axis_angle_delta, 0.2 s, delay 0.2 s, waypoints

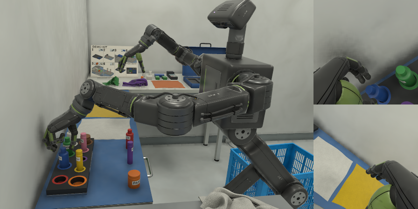R 383 -379 1059, 0 0 -100, 100 0 0, 96, tips 15 -12 123, 21 106 124, 4 106 125, -13 107 122, -28 104 102. L 652 127 900, 1 0 -100, -100 0 -1, 38, tips 15 -20 125, 24 -74 125, 7 -74 125, -10 -40 66, -22 -39 59. Base. Camera 491 934 1321, -17 -93 -32, -98 17 5

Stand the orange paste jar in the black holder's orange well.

right position: 0.0 0.0 0.0; rotation: -0.70 -0.72 -0.04 0.1
left position: 0.0 0.0 2.2; rotation: -0.20 0.98 -0.06 0.5; gripper: 3.9; thumb: 0.0 0.0 0.0; index: 0.0 0.0 0.0; middle: 0.0 0.0 0.0; ring: 0.0 0.0 0.0; little: 0.0 0.0 0.0
base: 0.0 0.0 0.0
